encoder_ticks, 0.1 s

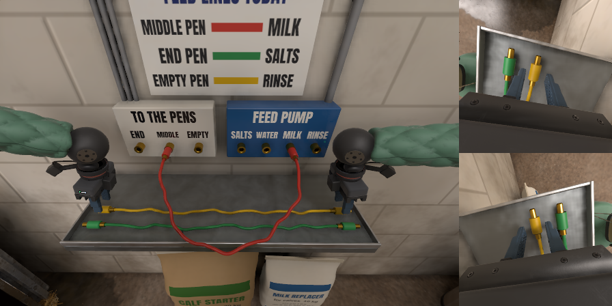R joints 116 61 -124 135 87 -85 158, 548 -308 895, 1 -20 -98, -100 -5 0, 36. L joints -30 123 14 136 90 -67 153, 514 408 894, -1 21 -98, 100 5 0, 36. Torso joints 581. Camera 146 5 1357, 81 4 -58, 6 -100 0
3373,2745,635,3580,3033,1086,3840,36,1712,3442,2202,3599,3074,1287,3787,36,581

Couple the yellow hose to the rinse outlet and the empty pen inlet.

3323,2747,661,3577,3005,1078,3853,36,1684,3445,2202,3598,3051,1303,3802,36,581
